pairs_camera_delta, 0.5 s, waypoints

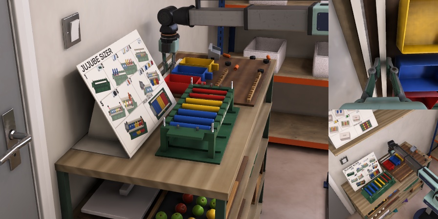R 19 -162 1950, 1 91 41, 95 12 -29, 14. Base. Camera 1526, -1 -91 -41

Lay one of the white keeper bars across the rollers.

position x=+25 y=-61 z=-37 rotation rx=-0.4 ry=-0.3 rz=-0.3 grip=-14 | base forward=+0 left=+0 turn_left=+0.0
